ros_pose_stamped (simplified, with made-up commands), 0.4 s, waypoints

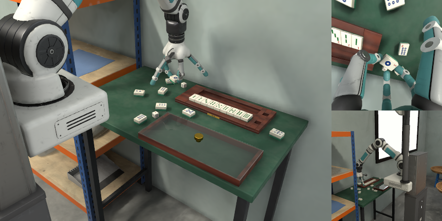R 651 107 79, 7 1 -100, 51 86 4, 40, tips 0 -28 146, 107 -35 134, 17 23 146, -16 21 146, -107 -35 134. Base. Camera -209 -632 612, 63 58 -52, 68 -73 1
pose: {position: {x: 0.6507, y: 0.1065, z: 0.0789}, orientation: {x: 0.266, y: 0.964, z: 0.014, w: 0.030}}
gripper: {position: 0.0396}
thumb: {thumb_x: 0.0000, thumb_y: -0.0279, thumb_z: 0.1463}
index: {index_x: 0.1066, index_y: -0.0346, index_z: 0.1341}
middle: {middle_x: 0.0171, middle_y: 0.0234, middle_z: 0.1463}
ring: {ring_x: -0.0156, ring_y: 0.0214, ring_z: 0.1461}
little: {little_x: -0.1072, little_y: -0.0349, little_z: 0.1341}
base: {forward: 0.0000, left: 0.0000, turn_left: 0.000}

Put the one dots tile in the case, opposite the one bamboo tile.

pose: {position: {x: 0.6947, y: 0.0293, z: 0.0736}, orientation: {x: 0.604, y: 0.795, z: 0.032, w: 0.040}}
gripper: {position: 0.0375}
thumb: {thumb_x: 0.0000, thumb_y: -0.0264, thumb_z: 0.1453}
index: {index_x: 0.1067, index_y: -0.0345, index_z: 0.1340}
middle: {middle_x: 0.0165, middle_y: 0.0221, middle_z: 0.1458}
ring: {ring_x: -0.0162, ring_y: 0.0216, ring_z: 0.1458}
little: {little_x: -0.1072, little_y: -0.0348, little_z: 0.1335}
